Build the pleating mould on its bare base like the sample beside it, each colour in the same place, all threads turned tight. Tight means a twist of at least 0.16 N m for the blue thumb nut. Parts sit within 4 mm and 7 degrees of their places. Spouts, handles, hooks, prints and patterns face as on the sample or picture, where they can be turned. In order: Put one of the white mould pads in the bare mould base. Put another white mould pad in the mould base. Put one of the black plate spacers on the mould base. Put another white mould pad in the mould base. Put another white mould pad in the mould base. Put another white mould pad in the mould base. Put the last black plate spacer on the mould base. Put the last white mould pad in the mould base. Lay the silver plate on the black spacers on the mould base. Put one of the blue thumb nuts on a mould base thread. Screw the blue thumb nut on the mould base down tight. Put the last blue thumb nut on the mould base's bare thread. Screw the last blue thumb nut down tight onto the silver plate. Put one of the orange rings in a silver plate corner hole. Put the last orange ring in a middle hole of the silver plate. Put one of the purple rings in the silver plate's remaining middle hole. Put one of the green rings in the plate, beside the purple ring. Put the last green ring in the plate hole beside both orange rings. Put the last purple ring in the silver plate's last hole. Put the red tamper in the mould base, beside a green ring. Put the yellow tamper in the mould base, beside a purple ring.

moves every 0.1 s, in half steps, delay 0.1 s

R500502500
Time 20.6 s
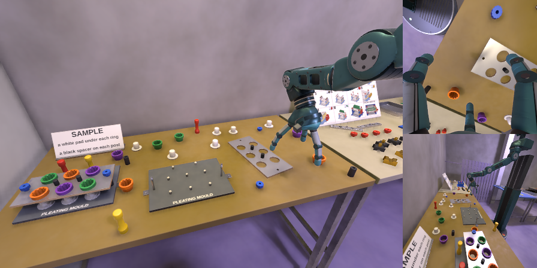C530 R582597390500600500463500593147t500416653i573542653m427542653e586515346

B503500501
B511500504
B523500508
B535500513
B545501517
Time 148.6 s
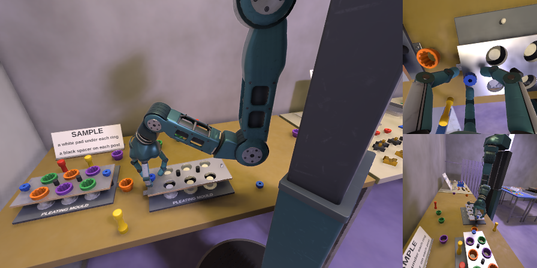C530 R453610373500600500592500460048t500467652i528516653m472516652e531575361

Rt500501500i498499500m502499500
Rt500504500i496497500m504498500
hold
Rt500504500i496497500m504498500
Rt500504500i496497500m504498500
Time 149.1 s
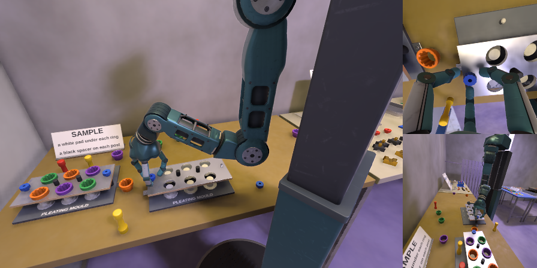C530 R453610373500600500592500460040t500471652i524514653m475514652e531575361

Rt500504500i496497500m504498500
Rt500504500i496497500m504498500
Rt500504500i495497500m504497500
Rt500504500i495497500m504497500
Rt500504500i495497500m504497500
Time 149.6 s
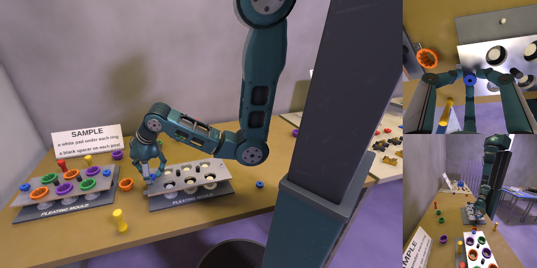C530 R453610373500600500592500460028t500477652i518511653m481511653e531575361

Rt500504501i499500500m504497500
Rt500504500m505497500
Rt500501500i498499499m501499499
Rt500511495i483490491m515492492
Rt500521488i470483480m526485481
Rt500523487i469482478m529483479
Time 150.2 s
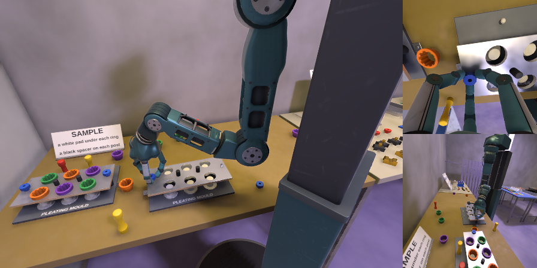C530 R453610373500600500592500460020t500481652i516509653m484509652e531575361

hold
Rt500522487i469482478m530483479
Rt500523487i469482477m530483478
Rt500524486i468482476m531482477
Rt500526484i465480472m534481473
Rt500527483i465480471m535480472
Rt500528481i463479468m536479469
Rt500529481i462478467m537479468
hold
hold
Rm538479467
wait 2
R499500499500516500500
R499500499500532500500
R499500499500540500500
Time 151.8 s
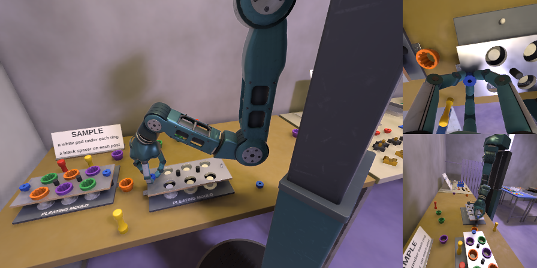C530 R453610373500600500589500454018t500483651i515509652m485509652e530575361

R497500500500540500500
R499500501500540500500m536480469
R499500501501540501500
R499500501501532501500
R499500501500522500500
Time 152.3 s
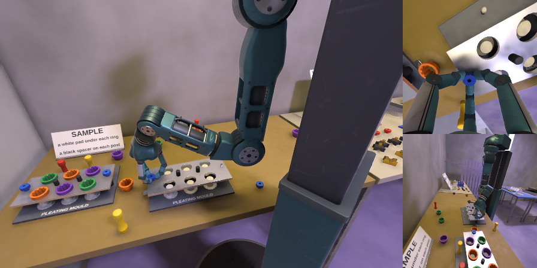C530 R453610373500600500569500428017t500482651i515508652m486508651e527575361

R497500503500516500500
R497500503500514500500
R497500503500516500500
R500502500500496500500
hold
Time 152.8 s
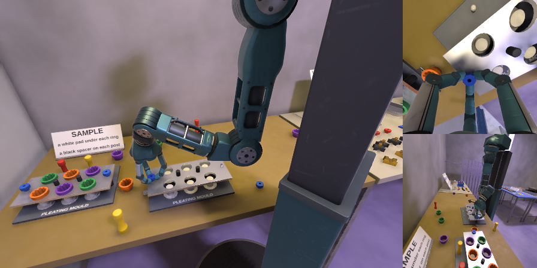C530 R453610373500600500560500420017t500482651i515508652m486508651e526575361

hold
hold
hold
R499502501500510500500
R499502501500518500500
R499502501500516500500
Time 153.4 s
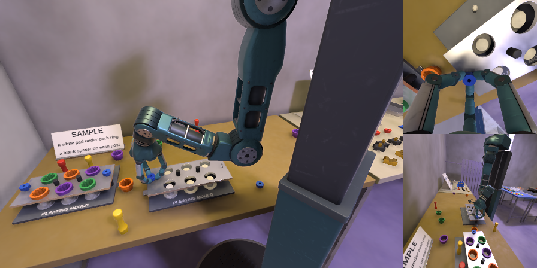C530 R453610373500600500561500421017t500482651i514508652m486508651e525575361

hold
Rt500531480i464478468
hold
R500502503500504500500
R500502503500512500500
R499502501500520500500
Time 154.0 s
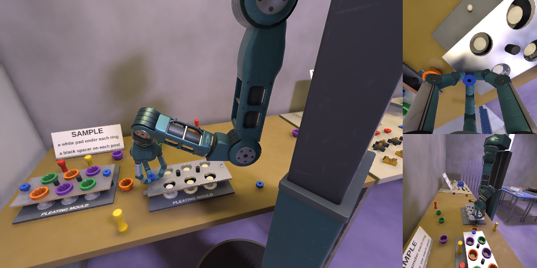C530 R453610373500600500557500418017t500481651i514508652m486508651e525575361

R499502501500518500500
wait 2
R500500503t500524486i471482478m528483479
Rt500509496i489493494m511494494
Rt500499500i501500500m499500500
R500500503t500499500
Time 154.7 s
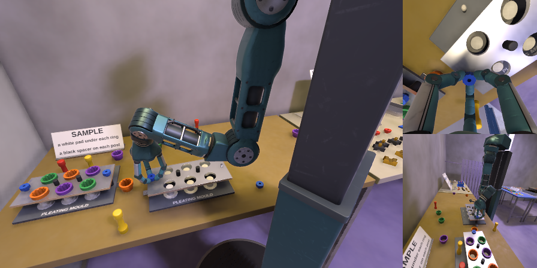C530 R453610373500600500550500413019t500480652i515509652m486508652e524575361

Rt500499500i501501500m499501500
Rt500498499i501501499m499501499
Rt500494500i506503500m495503500
R500494500t500488500i513507499m488507499
R500480500t500490501i511506500m488507500
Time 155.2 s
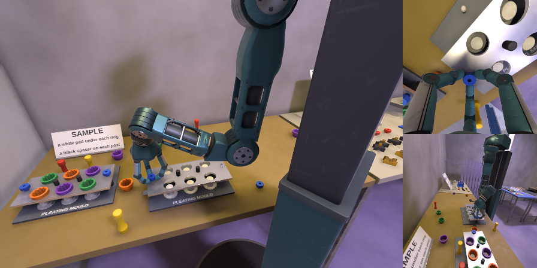C530 R453610373500600500549500413029t500475652i519511652m481511652e523575361

R500466500m492505500
R501462499m497502501
R501470499
R500486500
hold
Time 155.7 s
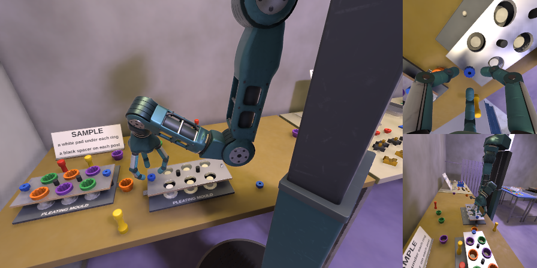C530 R453602373500600500549500413049t500467652i528516652m471517652e520574361

R500502500
hold
B500500496
B500500482
B500500463
R501502501 B500500445
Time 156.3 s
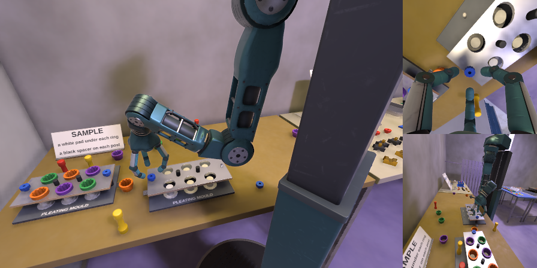C530 R453601375500600500546500411049t500467652i528516652m471517653e521574362

R501502504 B500500437
B500500436
B500500444
B500500459
R500502497 B500500479
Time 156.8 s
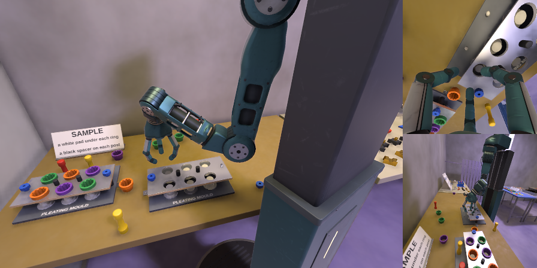C530 R462601394500600500527500404049t500467652i528516652m471517653e524574366

B498500490
B494500488
B488500474
B482501460
B476501448
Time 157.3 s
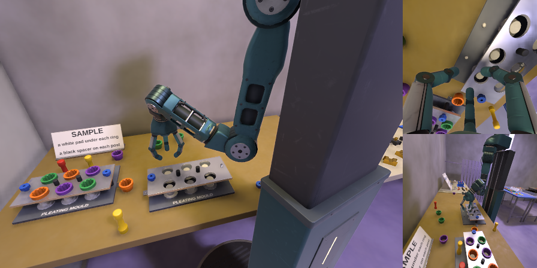C530 R466602397500600500520500402049t500467652i528516652m471517653e528574364

B472501439
B468502431
R500502500 B466502423
B464503419
B463503419
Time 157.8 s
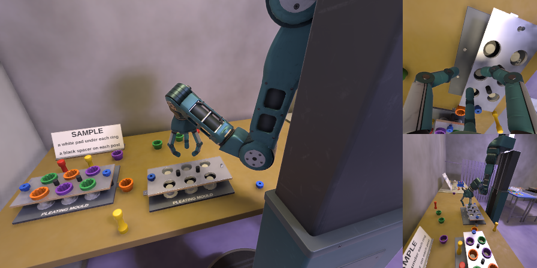C530 R486601399500600500496500400049t500467652i528516652m471517653e539574352

B463503420
R500502500 B465503424
B468502428
B471502436
B474502445
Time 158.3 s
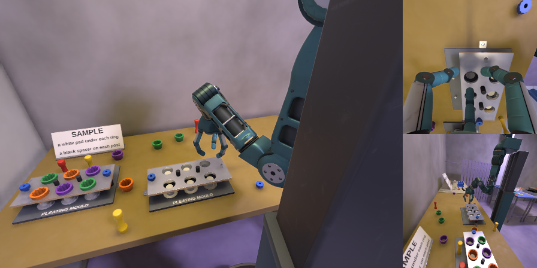C530 R508601396500600500471500404049t500467652i528516652m471517653e545574339

B479501454
R498502500 B485501468
B491501480
hold
R498504502
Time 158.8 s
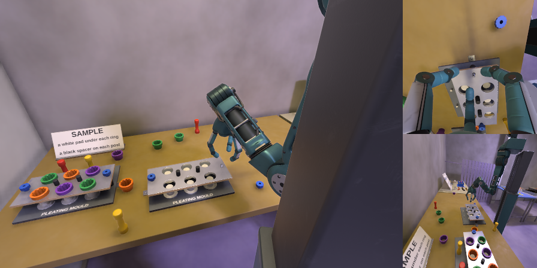C530 R519601391500600500457500410049t500467652i528516652m471517653e548574330

hold
hold
hold
R505502495500504500500 B500500500
R513502492500508500500
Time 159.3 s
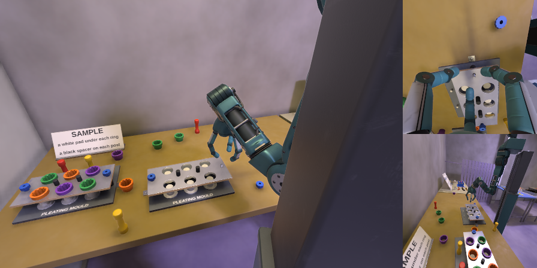C530 R519601392500600500457500410049t500467652i528516652m471517653e548574330

R532506482500522500500
R555512469500536500500
R579526454500552500500
R594542444500562500500
R592556446500562498500
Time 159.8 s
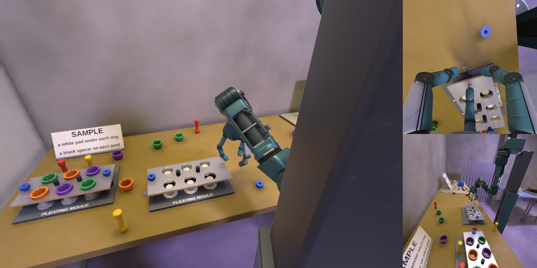C530 R529604386499600500437500423049t500467652i528516652m471517653e553575323

R581562454500554498500
R556552467500538498500
R534536480500522498500
R513518492500510498500
R504508498
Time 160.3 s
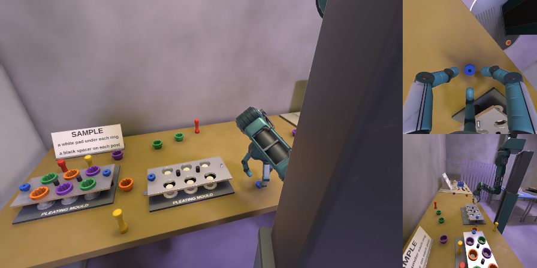C530 R547617375500600500411500455049t500467652i529516652m471517653e560573309

R500502500500500500500
hold
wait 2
R500514500t500503500i498499500m503499500
R500528502t500505500i497498500m504497500
R500534500
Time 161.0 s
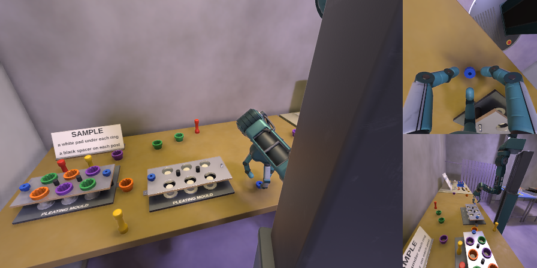C530 R547618375500600500410500455047t500469652i528516652m472516653e561573309

R500532500t500505500i497498500m505497500
R500520500t500505500i497498500m505497500
Rt500505500i497498500
Rt500505500i497498500m505497500
R500502500t500505500i497498500m505497500
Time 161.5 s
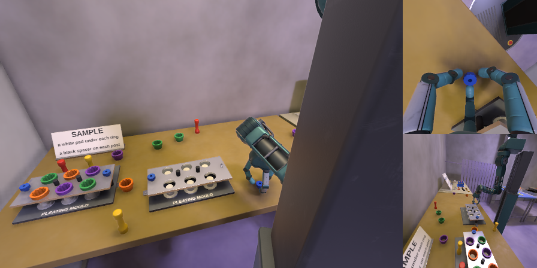C530 R547623375500600500411500455033t500476652i523513652m479512653e561573308

Rt500505500i497498500
Rt500505500i497498500m505497500
Rt500505500i497498501m505497500
Rt500499500i497498501m501500500
Ri496498500m500500499
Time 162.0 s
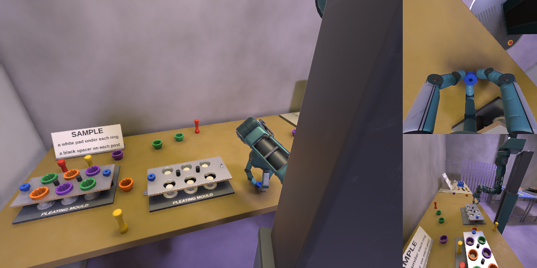C530 R548623375500600500411500455023t500482653i519511653m484510654e561573308

Rt500505498i496498498m506496497
Rt500512496i490494495m514492494
Rt500515494i486492492m518490491
Rt500513494i485492492
hold
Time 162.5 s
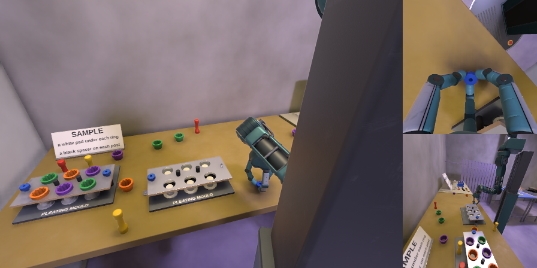C530 R548623375500600500411500455020t500483653i518510652m485509653e561573308

Rm516491491
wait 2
R498494500500496500500
R492484503500492500500
R481460508500478500500
R465440514500460500500
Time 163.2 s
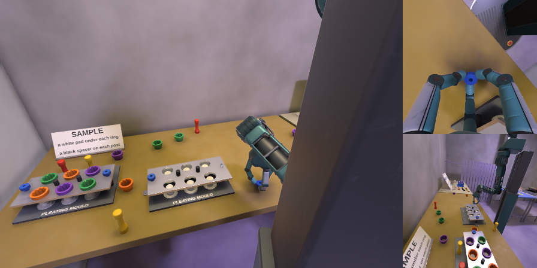C530 R547621375500600500412500452019t500483652i518510652m485509653e561573309

R448426522500438500500
R437428526498424500500t500513494i485492492m518491490
R427448531500412500500t500512494i486492493m517492491
R423472531500408500500t500514494i484491492m519491490
R423492531500408500500t500515492i482490490m521490488
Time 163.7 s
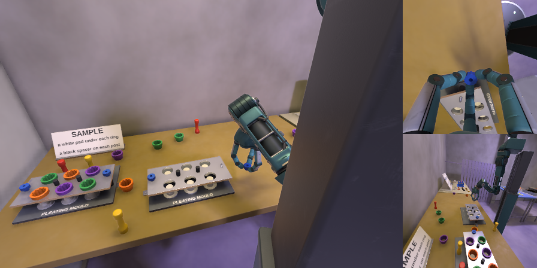C530 R532604381501600500457500410019t500483652i518510652m485509653e558575317

R427502529500412502500t500517491i480489488m523489486
R437506526500424502500i480489489m523489487
R450508522500440502500m523489487
R467508514500460502500i480489489m523489487
R483506508500476502500i480489489m522490487
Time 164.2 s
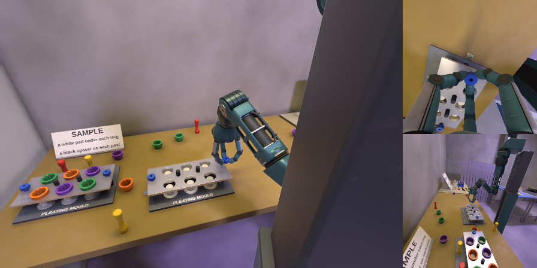C530 R515604388501600500522500402019t500484652i518510652m485508653e554575322

Rt500512495i486493493m517493491
R498502500i486493493m517493491
Ri486493493m517493491
Ri486493493m517494491
Ri486493493m517494491
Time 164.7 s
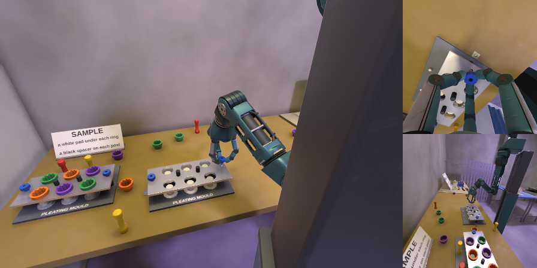C530 R514605389500600500528500404019t500483653i518510652m485509653e554575323

Ri486493493m517494491
Ri486493493m518494491
Ri486493493m518494491
Ri486493493m518494491
R500504500i486493493m518494491
R500508500i486493493m518494491
R500512500t501512494i486493493m518494491
R500514500t501512494i486493493m518494491
R500514500t501512494i486493493m518495491
R500514500t501512494i485493493m518495491
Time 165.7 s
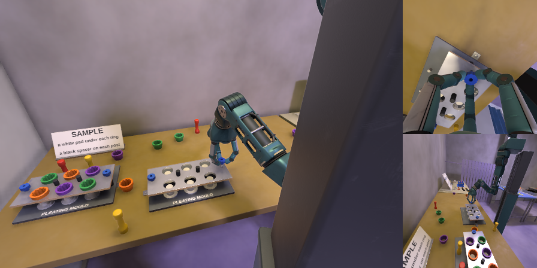C530 R514607389500600500528500404019t500483652i518510652m485509653e554575322

R500514500t501512494i485493493m518495491
R500514500t501512494i485493493m518495491
Rt501512494i485492493m518495491
Rt501513494i484492492m519494490
Rt501514493i482491491m521493489
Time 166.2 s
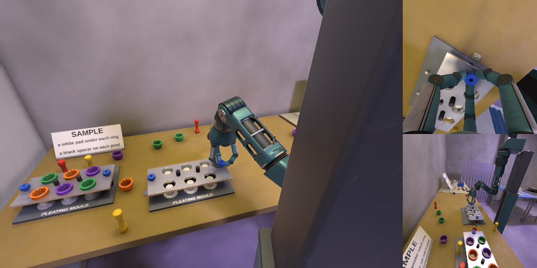C530 R514609389500600500528500404019t500484652i518510652m485509653e555575321

Rt501512495i485492493m518495491
Rt501510496i487493494m515495493
Rt500504499i495497498m506498498
R500502500t500499500i501500500m499500500
hold
Rt500498500i502501500m499501500
Rt500498499m498501499
Rt500494499i504503499m495503499
R500500500t500489500i509505500m490506500
R500498498t500488500i509505500m490506500
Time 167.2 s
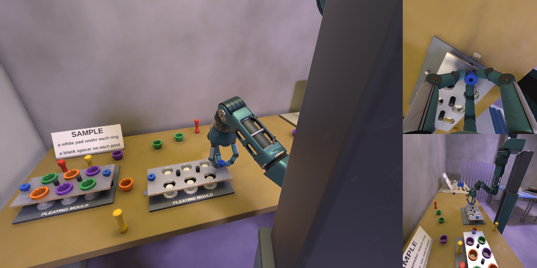C530 R514609389500600500528500404029t500478652i521512652m481511652e555575321

R497498494i506503500
R496502486i502501500
R504502481
R516502480
R531502490
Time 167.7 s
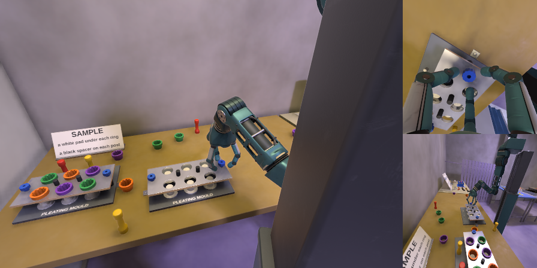C530 R514608386500600500528500404048t500468652i528516652m472516652e557575319

R539502503
R535502524t500502500
R521502542t500502500
R496502551
R472502548
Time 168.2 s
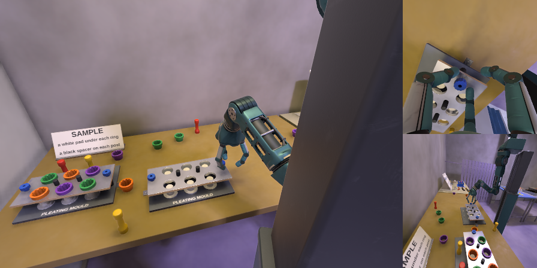C530 R521608390500600500528500404049t500468652i528516652m470517653e555575320

R450502536502500500500
R442504519m511494498
R446504490m509495498
R459502465m503499500
R480500448
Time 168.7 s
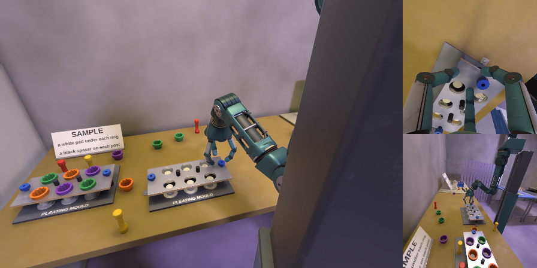C530 R509609394501600500529500404047t500468652i529517652m473515652e551575326

R494502438i496498499m498501500
R514502446i490494498m499501500
R533502460i492496499
R550504482i498499500
R557504503
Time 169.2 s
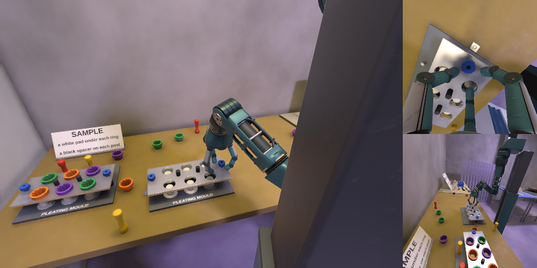C530 R512608382500600500529500404047t500467653i527515652m472516652e558574317

R557506525
R545506537t500509498i501501500
R516502548t500507498
R490502554t500501500
R465502547
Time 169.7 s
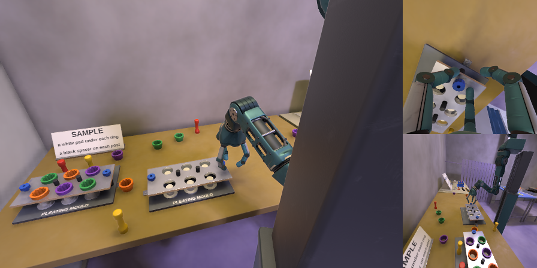C530 R521608390500600500529500404047t500469652i528516652m472516652e555575320

R450500538
R446504517m510494498
R448504490m508496498
R461502464m502499500
R476500449
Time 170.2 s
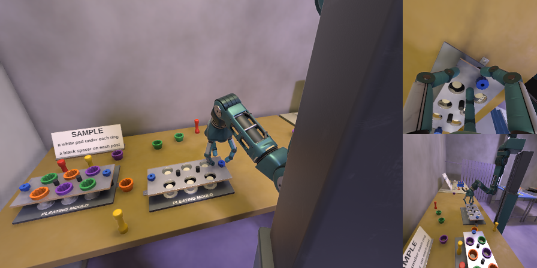C530 R510609395500600500529500404047t500468653i528516652m473516652e551575327

R495502440
R513502444i490494498
R536502461i492495498
R550504482i498499500
R555504505
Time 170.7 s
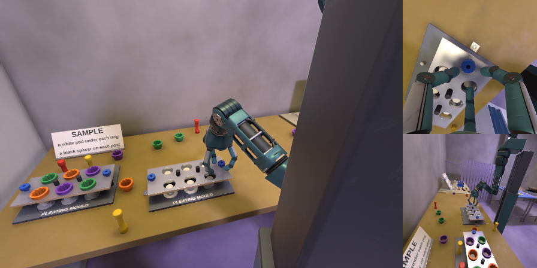C530 R512608382500600500529500404047t500467653i527515652m473516653e558574317

R557506523
R543504537t500509498
R518502550t500507498
R490502554t500501500
R470504548
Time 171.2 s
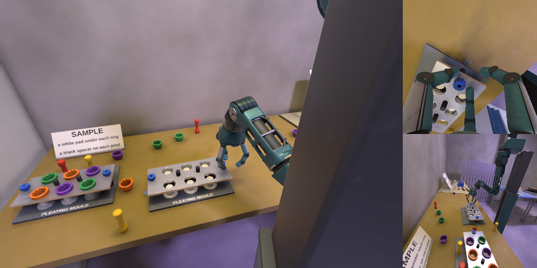C530 R521609389500600500529500404046t500468652i527516652m473516653e556575318

R450500536
R444504519m510494498
R448504490m508495498
R459502465m502499500
R478500448
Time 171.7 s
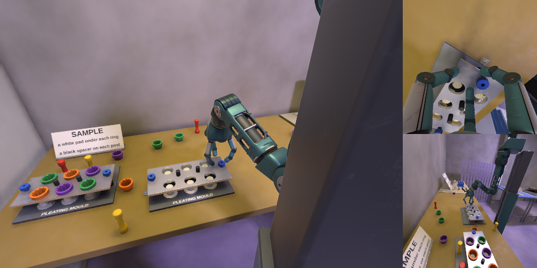C530 R509609394501600500529500404046t500468653i528516653m473515652e551575326

R494502438i497498499
R513502444i490494498m499501500
R533502460i493496498
R550504484i498499500
R557504505
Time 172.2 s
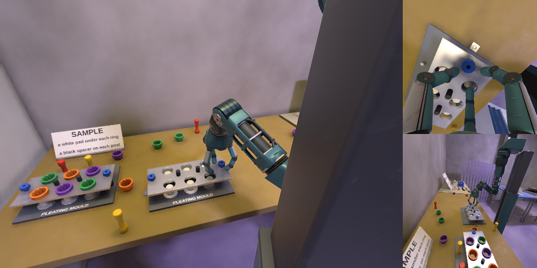C530 R512609382500600500529500404047t500467653i527516652m472516653e558574317

R557506523i501501500
R543506535t500509498
R516502548t500507498
R491502556t500501499
R467502546t500499500
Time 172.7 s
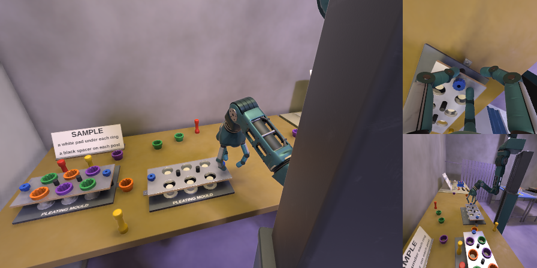C530 R521609390500600500529500404047t500469652i528516652m471517653e555575320

R450500536
R447504514m510494498
R450504490m507496498
R465502464m502499499
R480500452
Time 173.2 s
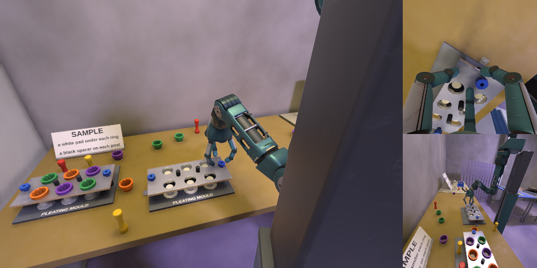C530 R510609394501600500529500404047t500468652i529517652m473516652e551575326

R497502442
R512502448i492495499m499501501
R532504466i493496499
R544504485i498499500
R536502496
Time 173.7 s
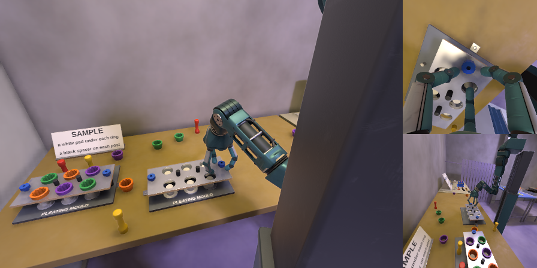C530 R512609383500600500529500404047t500467652i527516652m472516653e558575317

Ri501501500
Rt500508499
Rt500509498
R509504495t500511498
R523506507t500512497
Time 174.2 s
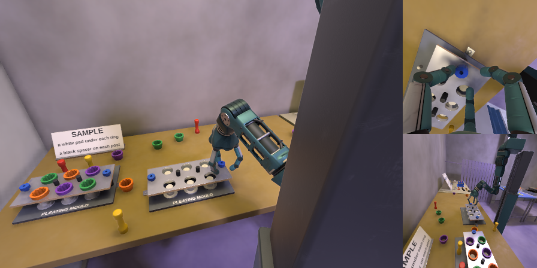C530 R515609383499600501529501404052t500461654i528516652m472516653e558574317

R537506520t500513497
R534504532t500513497
R517502542t500510497
R491502545t500499500
R473504542t500494502
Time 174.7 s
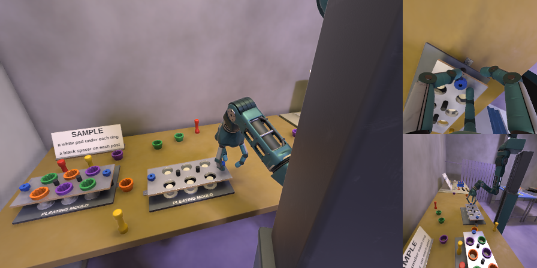C530 R520609390500600500529500404044t500475650i528516652m471517653e555575320

R456500532m503498499
R448502520t500496501m507496498
R455504491m507496498
R464502470m502499500
R483500456
